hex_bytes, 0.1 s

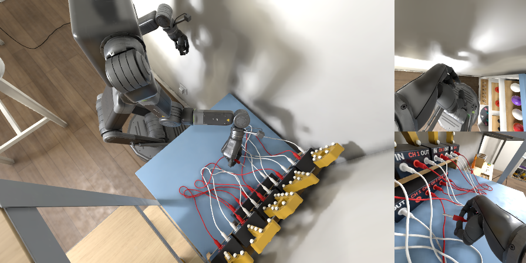R 211 912 191, 30 90 -33, -64 -6 -76, 2, tips 17 34 107, 18 57 108, 6 45 63, -10 43 56, -22 42 51. L -38 830 744, 22 77 -60, -32 -53 -79, 8, tips 18 -31 106, 18 -63 108, 7 -44 74, -10 -41 66, -21 -39 60. Base. Camera 940, 3 94 35, 100 -3 0

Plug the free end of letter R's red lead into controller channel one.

86681085977A7E7804FFF800800800800800800800800800800800800800800800800800800800800800EB3800800800800800800800800800800800800800800800800800800
